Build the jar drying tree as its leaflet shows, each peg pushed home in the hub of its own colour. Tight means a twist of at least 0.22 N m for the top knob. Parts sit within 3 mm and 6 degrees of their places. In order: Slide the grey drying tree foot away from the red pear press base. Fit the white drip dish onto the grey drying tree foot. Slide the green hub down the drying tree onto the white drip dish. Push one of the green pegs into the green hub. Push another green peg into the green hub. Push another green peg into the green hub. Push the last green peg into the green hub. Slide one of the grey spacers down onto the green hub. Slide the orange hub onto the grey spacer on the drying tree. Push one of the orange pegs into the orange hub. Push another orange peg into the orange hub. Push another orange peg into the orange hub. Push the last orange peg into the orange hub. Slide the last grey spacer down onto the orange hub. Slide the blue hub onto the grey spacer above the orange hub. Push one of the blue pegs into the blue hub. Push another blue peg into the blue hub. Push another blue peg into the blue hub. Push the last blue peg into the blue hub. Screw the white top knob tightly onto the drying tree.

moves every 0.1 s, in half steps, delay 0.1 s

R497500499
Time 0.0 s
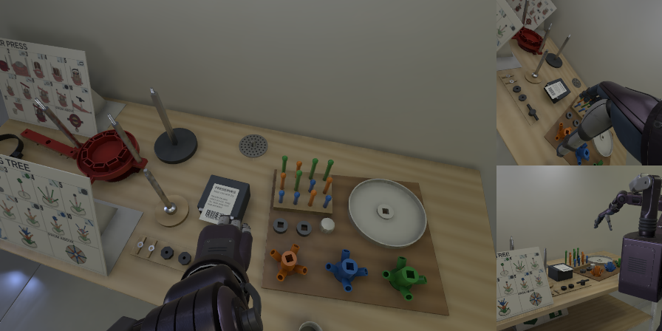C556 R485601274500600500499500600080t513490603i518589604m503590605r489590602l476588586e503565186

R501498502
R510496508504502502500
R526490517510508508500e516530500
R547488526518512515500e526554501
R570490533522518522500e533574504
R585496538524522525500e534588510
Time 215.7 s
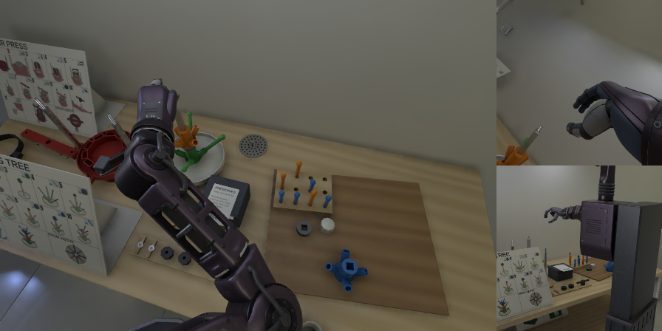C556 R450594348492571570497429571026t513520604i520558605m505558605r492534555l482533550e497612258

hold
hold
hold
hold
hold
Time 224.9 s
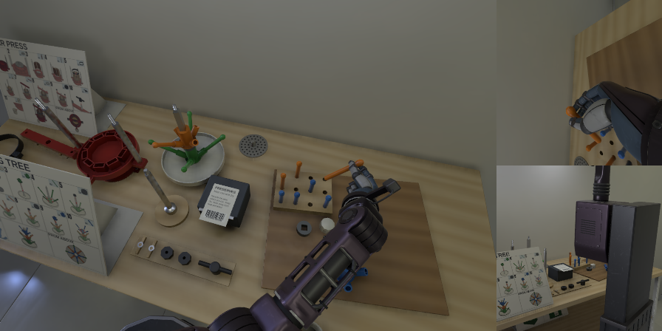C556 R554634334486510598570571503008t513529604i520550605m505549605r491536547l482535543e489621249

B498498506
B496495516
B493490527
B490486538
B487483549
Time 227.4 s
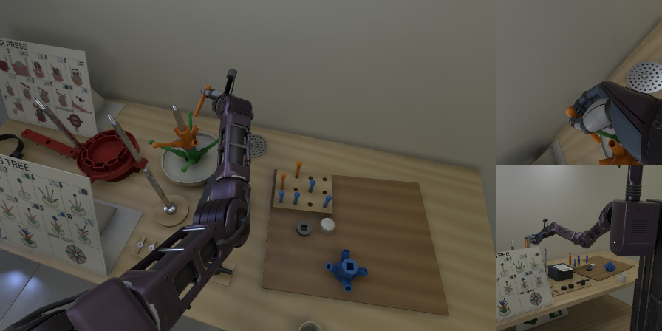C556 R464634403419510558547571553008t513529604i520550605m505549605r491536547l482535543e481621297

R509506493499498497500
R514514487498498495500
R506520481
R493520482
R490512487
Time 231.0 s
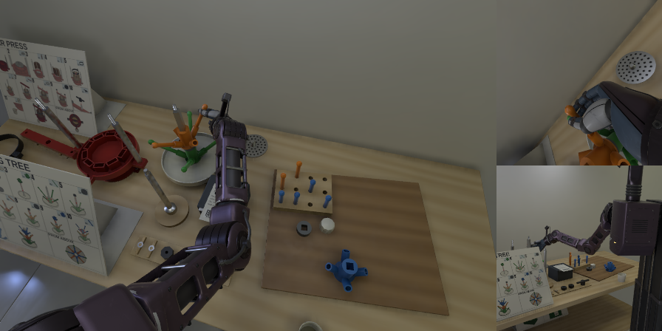C556 R461645395419512557548570553007t514529604i520550605m505549605r491536547l482535543e481630289

hold
hold
hold
E497500
E480500
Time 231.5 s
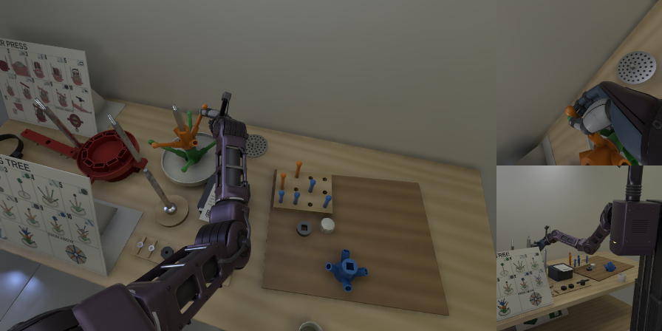C556 R461645395419512557548571552007t513529604i519549605m505549605r491536547l482535543e481629289

E450499
E415498
E388497
E374497
E378497
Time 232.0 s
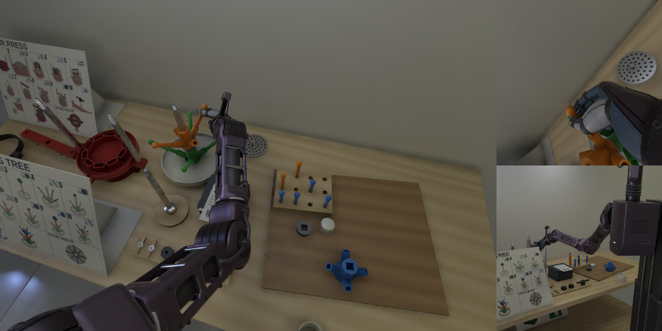C556 R461645395419512557548571552007t513529604i519549605m505549605r491536547l482535543e481629289

E400498
E435498
hold
hold
hold
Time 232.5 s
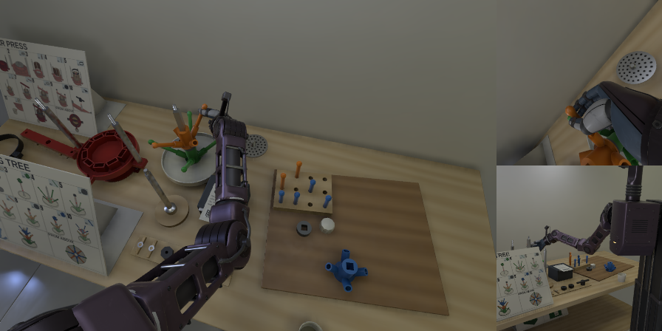C556 R461645395419512557548571552007t513529604i519549605m505549605r491536547l482535543e481629289

Rt498510497i500497499
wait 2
Rt498509497m500495497
Rt499504499i500499500m500498499
Rt500499500i500501500m500501500
Rt500497500i500503500m500503500
Rt500497500i500504500m500503500
Ri500503500
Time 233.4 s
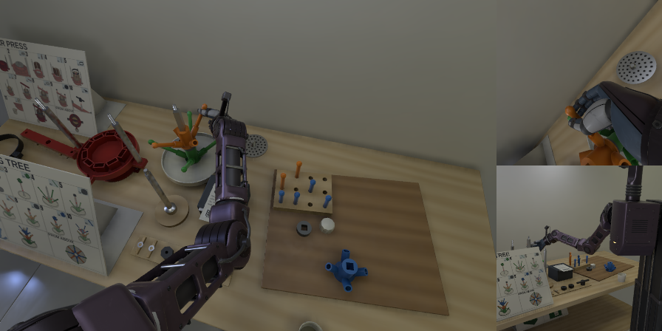C556 R461645395419512557548571552011t513527604i519551605m505551605r491536547l482535543e481629289

Rt500498500m500503500r500499502l500499502
Rr500498503l500499503
R500496500t500496500i500503500m500504500r500498506l501498504
R507484508t500494500i500506500m500506500l500500503
R520468518501498497500t500496500i500504500m500504500l501498503
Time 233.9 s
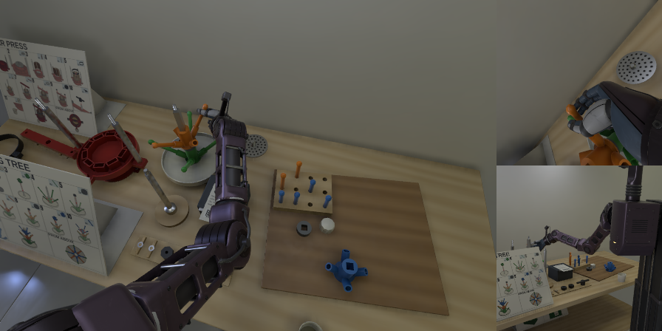C556 R461645395419512557548571552017t513524604i519554605m505555605r491534550l482534546e481629289

R538460508499496487500r500500502l501499502
R555458491497492477500r500500502l501499502
R561466469496490469500
R558476452496490465500l500500501
R553484446496490463500
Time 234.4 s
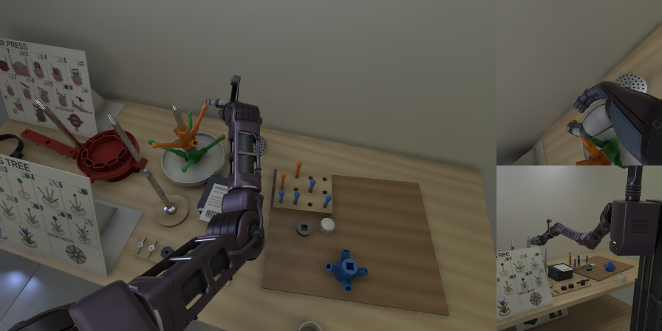C556 R471637394419524553554564554025t513520604i519558605m505559605r491534555l482533549e489623291

R551488445496488465500
R552492446496488465500
R550498447496488465500
R549508445496490463500
R551520445496490463500
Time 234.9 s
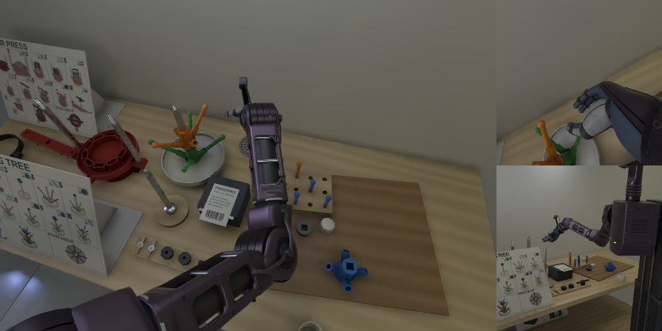C556 R485635381426551544567547558026t513520604i519558605m505559605r491534555l482533550e501620281

R551528445494488464500
R550532447495488466500
R548534448496488465500e528496452
R547534446496490463500
R549532445496490463500
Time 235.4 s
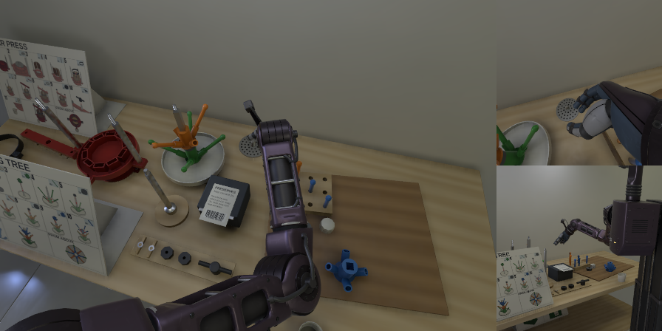C556 R499643367442574535573526563026t513520604i519558605m505559605r491534555l482533550e509620269

R549534445496490465500
R546534449495488466500
R544532449495488466500
R535524460498492473500
R526518470498494479500
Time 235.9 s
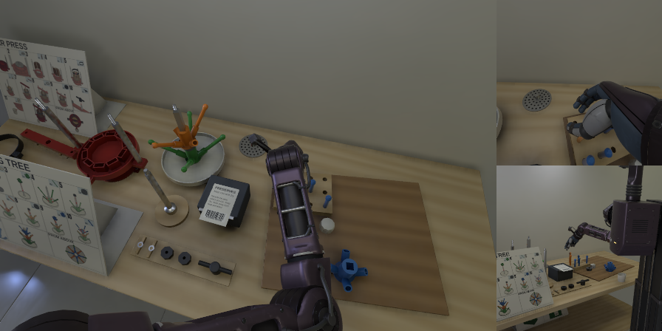C556 R513652353465590528571506570026t513520604i519558605m505559605r491534555l482533550e514619256

R513510484
R502504495
R497502499499500498500
R497500499
hold
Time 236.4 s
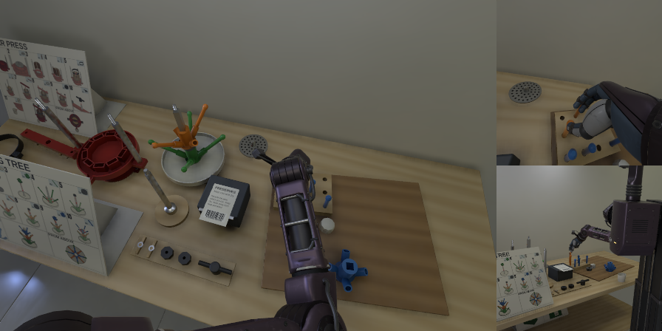C556 R517655349473593526570500572026t513520604i519558605m505559605r491534555l482533550e515619252

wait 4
R497500503
hold
hold
hold
R496514502
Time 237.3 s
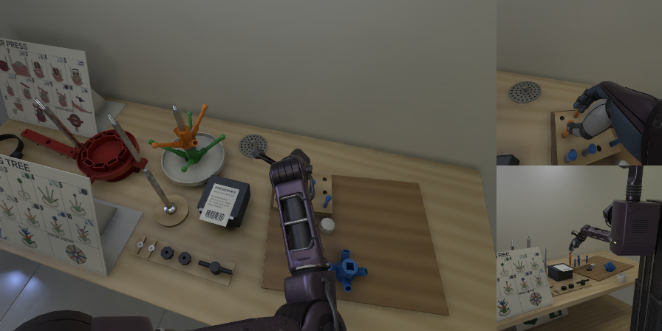C556 R517655349474593526570500572026t513520604i519558605m505559605r491534555l482533550e514619253

R496532502
R496546502e491512504
R496550502e490512502
R497542499
R497532499
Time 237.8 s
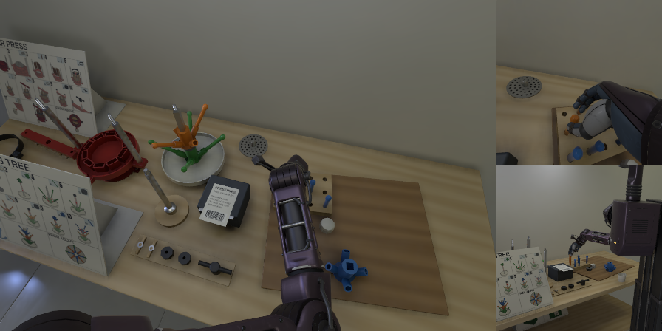C556 R517663350474593526570500572026t513520604i519558605m505559605r491534555l482533550e513622253

R497516499
hold
hold
Rt500504500i500496500m500496500
hold
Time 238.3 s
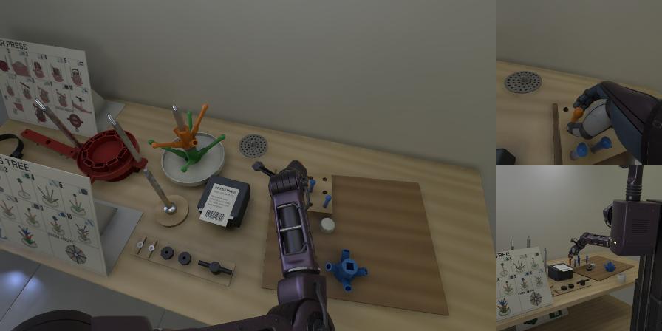C556 R517668350474593526570500572025t513520604i519558605m505559605r491534555l482533550e511623253

Rt500504500m500496500
Rt500504500i500496500m500496500
Ri501496500m500496500
Rt500503500i500496500m500496500
Rt500504500i500496500m500495500
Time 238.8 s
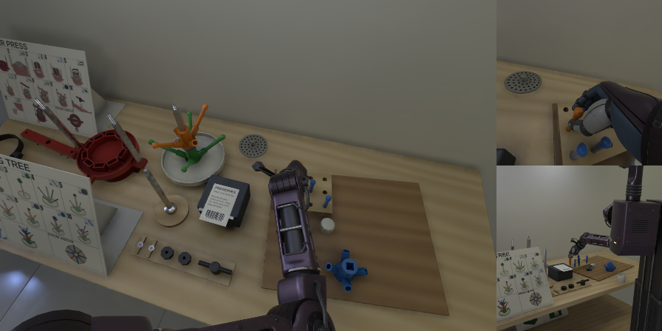C556 R517668350474593526570500572013t513526604i520552605m505552605r491534555l482533550e511623253

Rt500504500i500496500m500495500
Rt500504500i500496500m500495500
Rt500499500i500495500m501500500
Ri500495500m500501500
hold
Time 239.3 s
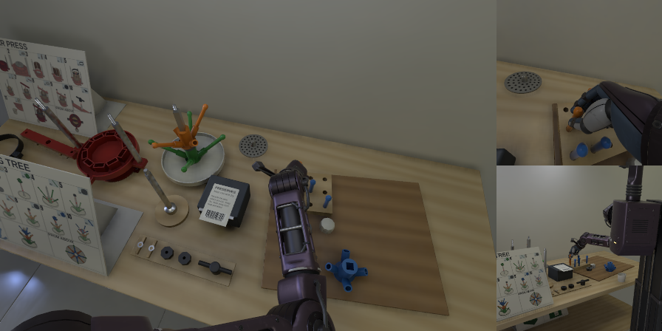C556 R517668350474593526570500572007t513527605i520546606m506549606r491534555l482533550e511623253

Rt500508498i499499499m500496499
Rt501511497m500495498r500500498l500500498
Rt501509498l501500498
Rt501508498i500498499r500500498
Rt500508498i499496499m499495498r500500498l501500498
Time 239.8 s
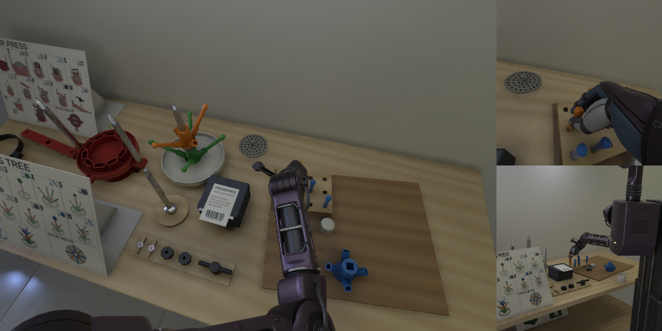C556 R517668350474593526570500572005t513529604i520547605m506548606r491534553l482533548e511623253

Rt500509498r500500498
Ri499496498r500500498l500500498
Rt500509497m500494498r500500498l500500498
R497486499r500500498
R496460500501500502500r500500498l500501498
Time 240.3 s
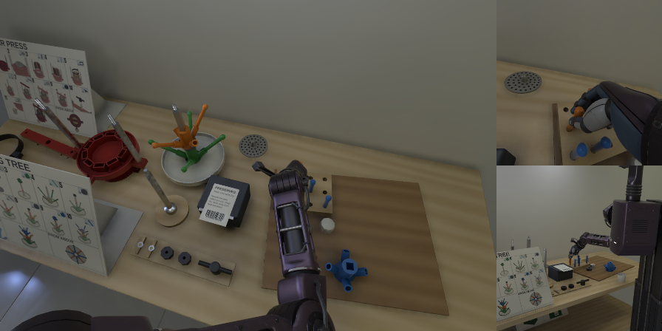C556 R517668349474593526570500572004t513530605i520546605m505548606r492534551l482533546e511623253

R477434503507500506500
R454420508513500512500
R429418512519498520500t500510497m500494497r500501498l500501499
R414424516523498525500t500511497i499496499m500493497
R408432518526498526500t500512496m500492496l500501499e480524504
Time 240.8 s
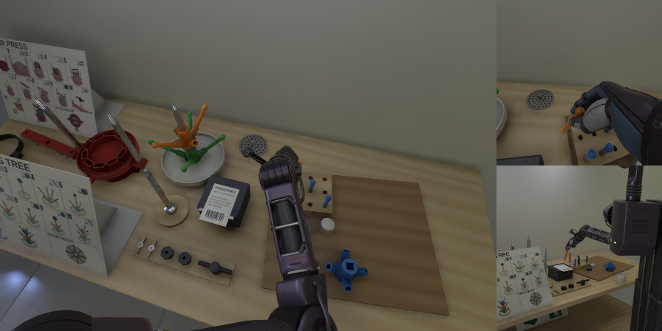C556 R506650352464587535569500572004t513530604i520546605m505548606r492534548l482534544e512623252

R405434517528498527500r500501499e474528506
R405440517528498527500m499492496
R402452519529498529500
R402472519527498530500
R401494521527496528500
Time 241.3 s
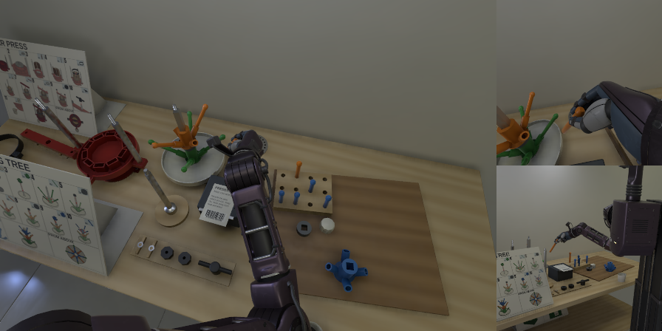C556 R482635357445564553569499573004t513530604i520546605m505548606r492535547l482535543e504631254

R414514522522498521500
R438528523513498512500
R465526519
hold
hold
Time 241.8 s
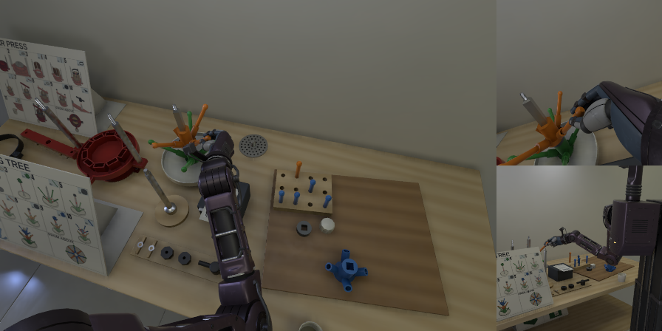C556 R466638363437550560568498574004t513530604i520546605m505548606r492535547l482535543e490641256

hold
hold
R497500499
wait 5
R499500498
hold
hold
hold
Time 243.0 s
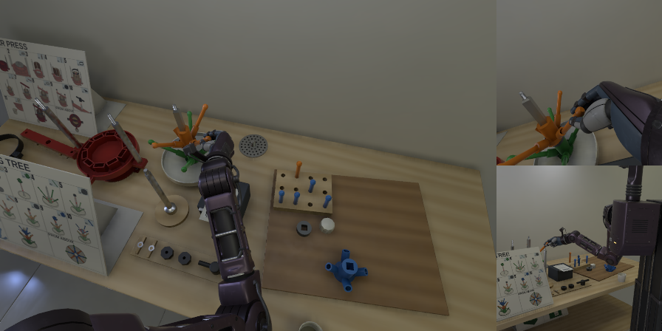C556 R466639362437550559568498574004t513530604i520546605m505548606r492535547l482535543e489641256

R498500501500502500500
R496502502502502499500
R494502502504504500500
R494504502
R493504503502502499500
R493506503502502499500
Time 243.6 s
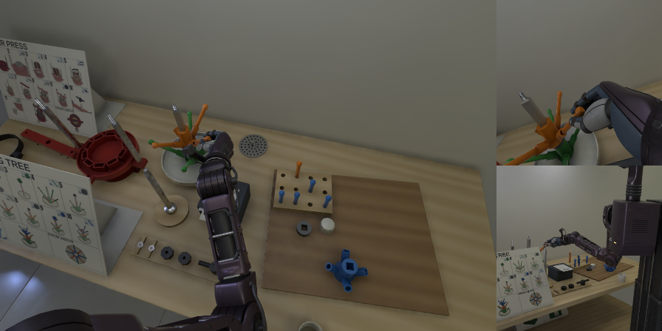C556 R466639363438548562569497572004t513530604i520546605m505548606r492535547l482535543e487643256

R491508504
R491508504
R492508506t499511496r500501500
R492508506
R492508506
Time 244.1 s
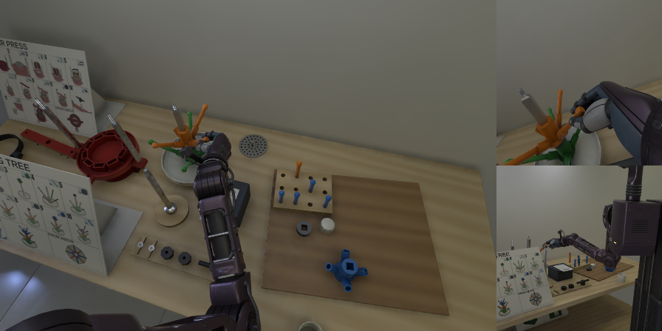C556 R464641364439548563570496571004t513530604i520546605m505548606r492535547l482535543e484644256

R491506504
R491508504
R493508503
R493508505
R492508506e500500506
